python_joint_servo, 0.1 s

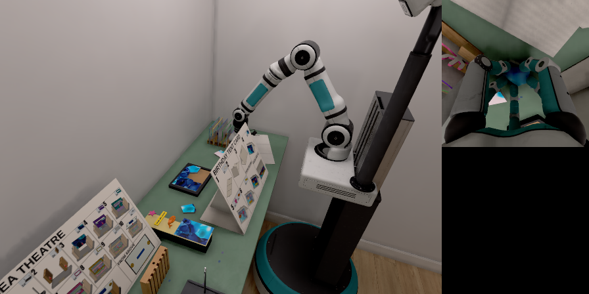R joints 6 29 119 0 32 -89, 509 -46 21, 0 0 -100, 12 99 0, 42, tips 0 -27 145, 24 -8 146, 18 24 146, -20 22 145, -24 -6 145. Torso joints 637. Base. Camera 195 1098 841, 28 -79 -55, -93 -37 4
arm.servo_j([0.105, 0.499, 2.084, 0.006, 0.557, -1.561])
arm.gripper.move(0.042)
arm.move_thumb(0.000, -0.027, 0.145)
arm.move_index(0.024, -0.008, 0.146)
arm.move_middle(0.018, 0.024, 0.146)
arm.move_ring(-0.020, 0.022, 0.145)
arm.move_little(-0.024, -0.006, 0.145)
torso.move(0.637)
base.move(0.000, 0.000, 0.000)

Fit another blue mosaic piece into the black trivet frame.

arm.servo_j([0.103, 0.495, 2.087, 0.008, 0.557, -1.561])
arm.gripper.move(0.027)
arm.move_thumb(0.000, -0.024, 0.144)
arm.move_index(0.014, -0.004, 0.141)
arm.move_middle(0.012, 0.017, 0.142)
arm.move_ring(-0.012, 0.016, 0.142)
arm.move_little(-0.014, -0.004, 0.141)
